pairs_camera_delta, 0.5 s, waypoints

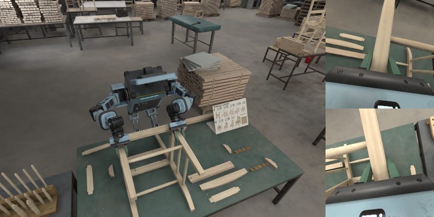R -239 280 1075, 15 97 21, -93 21 -29, 38. L 117 203 1184, 23 97 -6, -93 21 -29, 38. Base. Camera 1917, 1 -79 -61

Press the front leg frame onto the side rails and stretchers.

R: position x=+0 y=+6 z=+6 rotation rx=+0.0 ry=+0.2 rz=-0.3 grip=-10 | L: position x=+0 y=+6 z=+6 rotation rx=-0.1 ry=+0.2 rz=-0.3 grip=-10 | base forward=+0 left=+0 turn_left=+0.0
